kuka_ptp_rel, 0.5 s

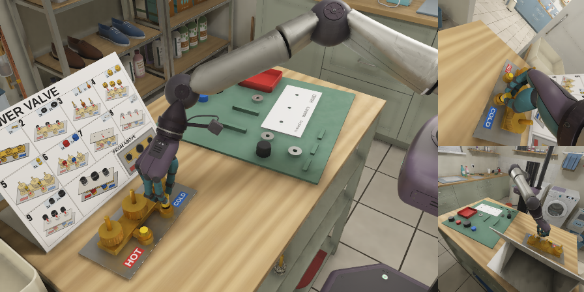R joints -7 74 55 57 -23 47 -59, 572 418 932, 0 0 -100, -9 100 0, 9, tips 16 34 125, 24 59 126, 6 58 125, -10 43 56, -22 42 51. Torso joints 742. Base. Camera 117 830 1577, 45 -62 -64, -81 -59 0

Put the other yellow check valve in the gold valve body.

PTP_REL {A1 -0.38, A2 2.24, A3 -0.47, A4 -0.78, A5 -0.23, A6 -0.85, A7 -1.54}
GRIP(0.0)
SET_thumb({thumb_x -1.0, thumb_y -1.1, thumb_z 0.1})
